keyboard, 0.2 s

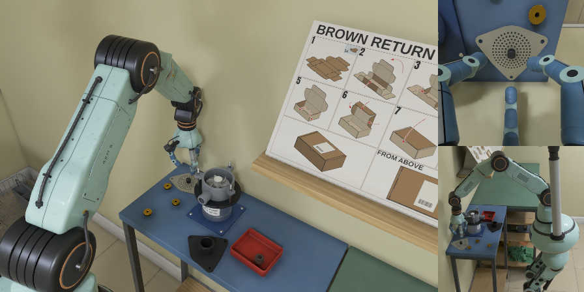R -79 744 904, 0 100 -1, -42 1 91, 54, tips 0 -42 147, 27 16 147, -27 16 147. Base. Camera 834, 2 59 80, 100 -4 0

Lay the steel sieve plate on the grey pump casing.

> a1 f18 w1 x13 thumb 0 8 0
